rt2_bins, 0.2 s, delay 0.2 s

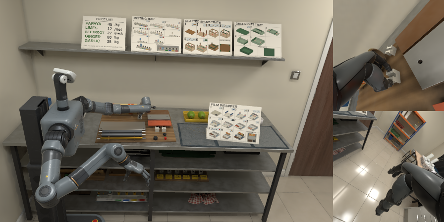R 490 -303 187, 0 0 -100, 100 -1 0, 96, tips 17 -13 122, 29 106 123, 6 107 125, -18 107 121. L 465 734 44, -26 0 -97, 19 -98 -5, 7, tips 12 -30 122, 25 -63 124, 6 -44 70, -13 -40 62. Base. Camera 543 -1413 1131, 7 90 -43, 100 -5 6

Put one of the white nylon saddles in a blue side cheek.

0 128 128 128 128 128 128 0 128 128 128 128 128 128 128 128 128 128 128 128 128 128 140 128 128 128 255 128 128 128 128 128 128 128 128 127 128 128 127 128 128 128
